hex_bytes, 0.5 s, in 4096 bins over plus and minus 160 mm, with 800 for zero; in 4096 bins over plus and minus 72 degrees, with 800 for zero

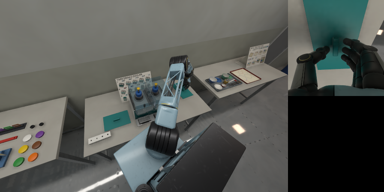R 513 942 902, 8 100 3, 92 -8 38, 37, tips 0 -32 176, 30 29 178, 0 29 178, -30 29 178. Base. Camera 993, 0 78 63, 100 0 0

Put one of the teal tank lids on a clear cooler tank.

8007F38B97FA8077FDC2E8008147FF8007EA8008007EE7FF800800800800800800
